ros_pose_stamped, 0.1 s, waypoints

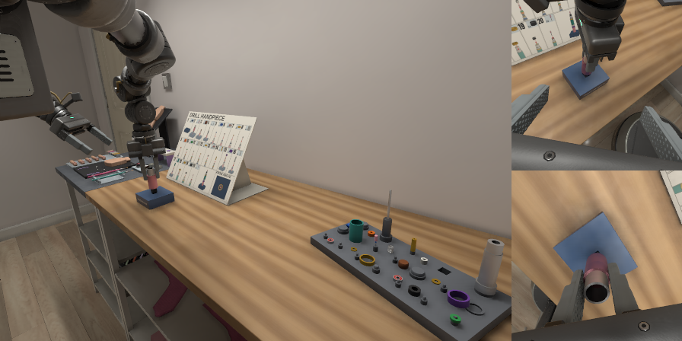R 590 -7 97, 0 0 -100, 57 -82 0, 28. L 542 130 210, 13 -72 -68, -98 -18 0, 110. Camera -221 -543 390, 93 21 -31, 20 -98 -5
right_pose: {position: {x: 0.5902, y: -0.0071, z: 0.0965}, orientation: {x: 0.955, y: 0.298, z: 0.001, w: 0.001}}
right_gripper: {position: 0.0277}
left_pose: {position: {x: 0.5419, y: 0.1296, z: 0.2103}, orientation: {x: 0.703, y: -0.587, z: 0.310, w: 0.257}}
left_gripper: {position: 0.1100}

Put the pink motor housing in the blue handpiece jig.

right_pose: {position: {x: 0.5899, y: -0.0066, z: 0.0906}, orientation: {x: 0.953, y: 0.301, z: 0.002, w: 0.001}}
right_gripper: {position: 0.0218}
left_pose: {position: {x: 0.5424, y: 0.1298, z: 0.2113}, orientation: {x: 0.706, y: -0.584, z: 0.309, w: 0.254}}
